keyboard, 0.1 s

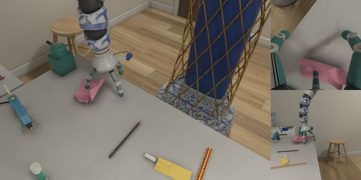R -90 599 657, 15 99 1, -44 7 -89, 142, tips 0 -73 147, 63 36 146, -83 48 138. Camera 618, 0 69 72, 100 -1 0

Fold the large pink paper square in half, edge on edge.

> d3 x12 middle 2 -2 1
